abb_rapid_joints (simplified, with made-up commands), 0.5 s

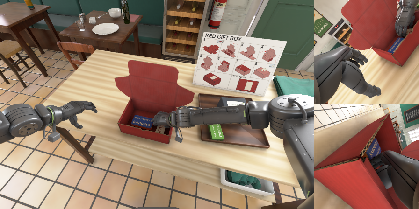R joints 73 29 -113 94 35 -26 19, 508 -23 798, 33 -9 -94, 26 97 0, 37, tips 13 14 105, 17 64 105, 4 64 105, -11 59 102, -23 59 92. L joints 63 86 -87 123 63 -21 14, 453 273 940, 20 -13 -97, -80 55 -24, 66, tips 13 0 104, 17 -78 105, 4 -79 105, -10 -79 102, -23 -80 90. Torso joints 751. Base. Head 0 50. Camera 129 2 1417, 64 0 -77, 0 -100 0
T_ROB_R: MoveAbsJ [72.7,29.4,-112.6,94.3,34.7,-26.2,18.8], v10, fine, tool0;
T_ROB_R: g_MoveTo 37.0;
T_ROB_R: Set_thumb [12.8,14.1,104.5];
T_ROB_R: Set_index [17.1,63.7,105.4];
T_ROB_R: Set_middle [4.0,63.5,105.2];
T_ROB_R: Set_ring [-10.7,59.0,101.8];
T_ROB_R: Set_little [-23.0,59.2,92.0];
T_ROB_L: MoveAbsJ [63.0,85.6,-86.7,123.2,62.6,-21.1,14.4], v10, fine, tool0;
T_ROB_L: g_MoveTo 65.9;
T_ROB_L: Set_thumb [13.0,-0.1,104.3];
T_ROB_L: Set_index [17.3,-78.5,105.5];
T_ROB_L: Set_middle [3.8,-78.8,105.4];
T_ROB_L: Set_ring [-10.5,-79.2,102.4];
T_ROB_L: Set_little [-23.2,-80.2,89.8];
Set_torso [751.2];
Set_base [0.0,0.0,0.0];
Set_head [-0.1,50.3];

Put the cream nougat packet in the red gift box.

T_ROB_R: MoveAbsJ [72.8,29.3,-112.8,94.1,35.2,-26.1,18.7], v10, fine, tool0;
T_ROB_R: g_MoveTo 48.7;
T_ROB_R: Set_thumb [12.9,8.2,104.5];
T_ROB_R: Set_index [17.2,69.4,105.4];
T_ROB_R: Set_middle [4.0,69.3,105.2];
T_ROB_R: Set_ring [-10.7,71.8,102.4];
T_ROB_R: Set_little [-23.0,71.0,92.1];
T_ROB_L: MoveAbsJ [63.0,85.6,-86.7,123.3,62.6,-21.1,14.4], v10, fine, tool0;
T_ROB_L: g_MoveTo 66.2;
T_ROB_L: Set_thumb [12.8,-0.8,104.5];
T_ROB_L: Set_middle [3.8,-79.0,105.4];
T_ROB_L: Set_ring [-10.5,-79.3,102.3];
T_ROB_L: Set_little [-23.1,-79.5,90.2];
Set_base [0.0,-0.2,0.0];
